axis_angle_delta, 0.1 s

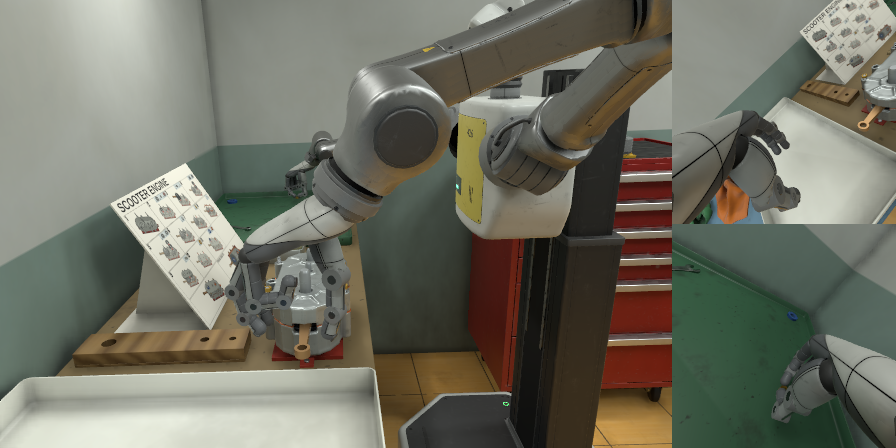R 581 -720 815, 1 2 -100, 93 -37 0, 0, tips 18 40 122, 19 63 124, 7 48 70, -11 46 62. L 459 597 1003, 0 0 -100, -97 25 0, 58, tips 13 -14 134, 26 -88 135, 7 -88 135, -11 -44 71. Base. Camera 405 1033 1243, 2 -96 -30, -100 -1 -4

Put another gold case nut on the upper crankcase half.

right position: -0.9 4.2 2.2; rotation: 0.00 0.01 1.00 6.5; thumb: 0.1 0.5 -0.2; index: 0.1 -0.5 -0.2; middle: 0.0 0.0 0.0; ring: 0.0 0.0 0.0
left position: 0.0 0.0 0.0; rotation: -1.00 0.00 0.00 0.1; gripper: 5.9; thumb: 0.0 0.0 0.0; index: 0.0 0.0 0.0; middle: 0.0 -0.1 0.0; ring: 0.0 0.0 0.0
base: 0.0 0.0 0.0
